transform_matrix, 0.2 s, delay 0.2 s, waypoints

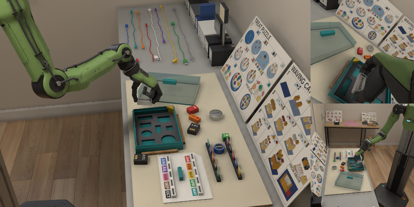R 445 -331 937, -12 8 -99, 75 -64 -14, 51, tips 15 13 124, 23 79 125, 6 79 125, -10 42 56. Base. Camera -444 -1300 1789, 58 60 -55, 69 -72 -5
matrix: 0.648 0.752 -0.118 0.445 0.761 -0.644 0.077 -0.331 -0.018 -0.139 -0.990 0.937; gripper: 0.051; thumb: 0.015 0.013 0.124; index: 0.023 0.079 0.125; middle: 0.006 0.079 0.125; ring: -0.010 0.042 0.056
base: 0.000 0.000 0.000

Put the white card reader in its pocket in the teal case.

matrix: 0.648 0.750 -0.131 0.452 0.761 -0.641 0.099 -0.319 -0.009 -0.164 -0.986 0.941; gripper: 0.037; thumb: 0.016 0.027 0.122; index: 0.023 0.071 0.124; middle: 0.006 0.071 0.123; ring: -0.010 0.043 0.056
base: 0.000 0.000 0.001
